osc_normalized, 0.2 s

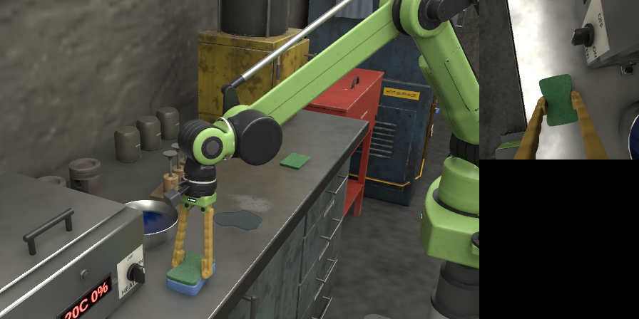R 529 727 31, -1 17 -98, 100 4 0, 49. Camera 88 1465 641, 39 -83 -40, -90 -44 3

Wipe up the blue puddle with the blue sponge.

[0.000, -0.001, 0.011, 0.000, 0.000, 0.000, 0.02]
